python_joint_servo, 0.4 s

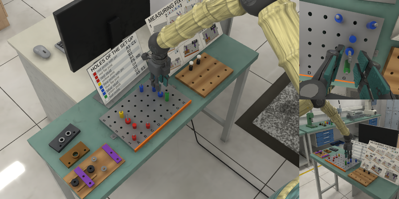R joints 120 13 11 84 -27 -39 16, 852 -261 105, 1 0 -100, -1 -100 0, 31. Torso joints 768. Camera 136 357 1212, 48 -38 -79, -64 -77 -3
arm.servo_j([2.092, 0.230, 0.200, 1.469, -0.465, -0.679, 0.285])
arm.gripper.move(0.031)
torso.move(0.768)

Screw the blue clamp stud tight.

arm.servo_j([2.075, 0.307, 0.296, 1.475, -0.635, -0.721, -0.138])
